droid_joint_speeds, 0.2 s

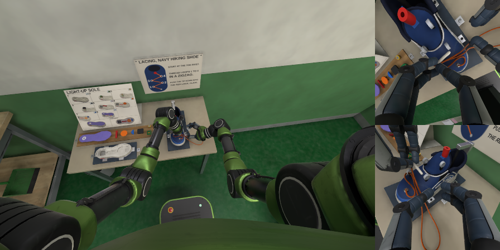R joints 5 8 65 55 -85 -10, 572 -82 120, 63 59 -51, 77 -57 28, 13, tips 0 -16 146, 12 15 147, -12 14 146. L joints -22 18 71 25 -90 63, 564 10 132, 32 9 -94, -65 -70 -29, 0, tips 0 5 145, 12 -8 147, -12 -1 146. Torso joints 834. Base. Head -8 60. Camera 100 -10 1003, 49 -7 -87, -14 -99 0

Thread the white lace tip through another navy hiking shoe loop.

[-0.03, 0.51, -0.77, -0.02, -0.37, 0.08, 0.90, 0.000, 0.000, 0.000, 0.000, 0.000, 0.000, 0.000, 0.000, 0.000, 0.05, 0.12, -0.28, 0.00, 0.12, -0.11, 1.00, 0.000, 0.000, 0.000, 0.000, 0.000, 0.000, 0.000, 0.000, 0.000, 0.000, 0.000, 0.000, 0.00, 0.00, 0.00]
